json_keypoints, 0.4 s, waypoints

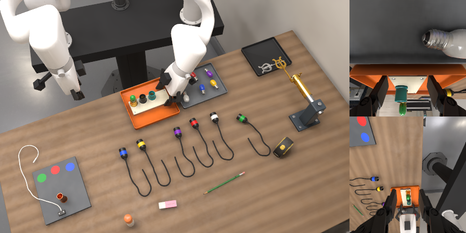R 541 -240 230, -1 8 -100, -100 -6 1, 45. L 525 64 30, 7 -46 -89, 99 14 0, 76. Camera 1182 -100 1195, -42 14 -90, 27 96 2
{"right": {"points": [542.7, -249.9, 349.8, 573.4, -238.1, 229.9, 508.6, -241.9, 230.5]}, "left": {"points": [516.7, 118.5, 137.0, 572.6, 70.6, 30.7, 477.1, 57.0, 30.3]}}

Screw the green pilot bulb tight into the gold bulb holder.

{"right": {"points": [542.6, -249.9, 349.8, 573.3, -238.1, 229.9, 508.6, -241.9, 230.5]}, "left": {"points": [514.1, 137.5, 218.9, 570.0, 89.5, 112.6, 474.5, 75.9, 112.2]}}
